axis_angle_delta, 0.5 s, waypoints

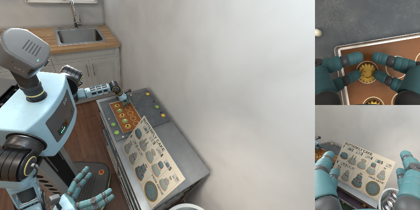R 329 -267 399, 64 77 -7, 76 -60 26, 112, tips 19 -66 131, 19 66 131, -19 66 131, -19 -66 131. L 336 504 22, 44 15 -89, 33 -94 0, 12, tips 19 14 107, 19 -14 107, -19 -19 110, -19 18 110. Base. Camera 455 -445 988, 10 70 -71, 99 -1 14

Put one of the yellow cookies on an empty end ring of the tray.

right position: 0.0 0.0 0.0
left position: 0.0 0.1 1.1; gripper: 3.5; thumb: 0.0 1.1 0.2; index: 0.0 -1.1 0.2; middle: 0.0 -0.7 0.0; ring: 0.0 0.7 0.0
base: 0.0 0.0 0.0
